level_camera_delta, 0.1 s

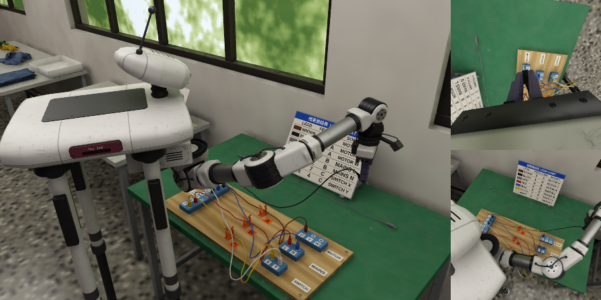R 408 688 1057, 2 100 0, -46 1 -89, 12. Base. Camera 1080, -2 48 88, 100 5 0

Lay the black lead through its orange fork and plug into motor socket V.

R503504502500500500488 B500500500
